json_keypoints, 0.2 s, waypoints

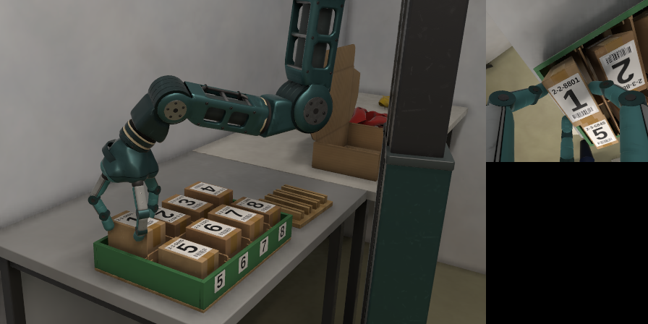R 368 190 900, 0 1 -100, -98 -20 0, 65, tips 0 -39 152, 39 22 152, -34 19 152. Base. Camera -10 1030 1333, 19 -93 -32, -98 -22 4
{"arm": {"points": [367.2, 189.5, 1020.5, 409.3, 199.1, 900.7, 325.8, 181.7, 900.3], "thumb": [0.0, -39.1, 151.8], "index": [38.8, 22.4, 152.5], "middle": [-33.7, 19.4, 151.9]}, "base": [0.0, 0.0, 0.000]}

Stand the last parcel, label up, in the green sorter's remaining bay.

{"arm": {"points": [366.6, 189.7, 1008.6, 402.1, 197.5, 888.8, 332.7, 183.1, 888.3], "thumb": [0.0, -37.2, 151.5], "index": [28.9, 16.4, 150.5], "middle": [-29.8, 17.5, 151.0]}}
